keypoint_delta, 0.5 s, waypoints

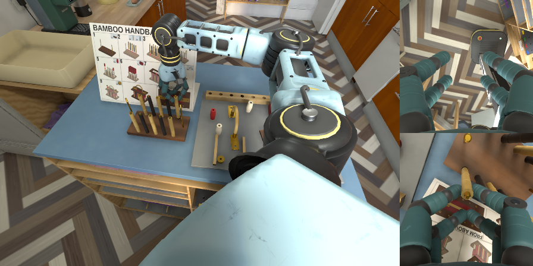R -93 444 491, -4 100 -2, -91 -4 -40, 8, tips 19 -11 130, 19 13 131, -19 6 128, -19 -5 128. L -401 196 -105, 0 100 0, 63 0 77, 40, tips 19 28 131, 19 -28 131, -19 -28 131, -19 28 131. Base. Head -51 54. Camera 566, 0 81 58, 100 0 0

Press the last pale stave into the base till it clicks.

R500510500492500496506501502t500511496i500479490m500489494r500512494 L500500500503500503497500496t500499500i500501500m500501500r500499500 B500500500
